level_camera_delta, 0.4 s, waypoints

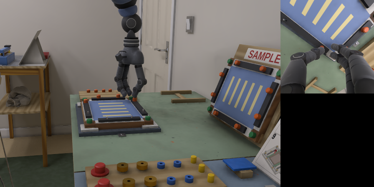R -29 263 1144, 1 100 -1, -76 2 64, 18, tips 0 -20 175, 15 20 178, -15 21 178. Base. Camera 339, 1 23 97, 100 -3 0

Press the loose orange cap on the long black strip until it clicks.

R470490540501500501505t500497501i500500500m500499500 B500500500
